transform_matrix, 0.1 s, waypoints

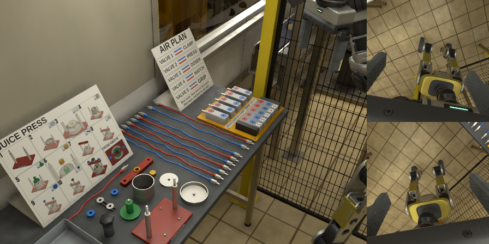R 393 -90 564, 0 0 -100, 0 -100 0, 110. L 360 183 564, 0 0 -100, 0 -100 0, 110. Base. Camera 949 548 952, -26 -76 -60, -95 33 0
right matrix: 1.000 0.000 0.000 0.393 0.000 -1.000 -0.001 -0.090 0.000 0.001 -1.000 0.564; gripper: 0.110
left matrix: 1.000 0.001 0.001 0.360 0.001 -1.000 -0.002 0.183 0.001 0.002 -1.000 0.564; gripper: 0.110
base: 0.000 0.000 0.000

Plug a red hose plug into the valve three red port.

right matrix: 1.000 0.000 0.001 0.393 0.000 -1.000 0.001 -0.091 0.001 -0.001 -1.000 0.564
left matrix: 1.000 0.001 0.000 0.362 0.001 -1.000 0.000 0.182 0.000 0.000 -1.000 0.564
base: 0.000 0.000 0.012
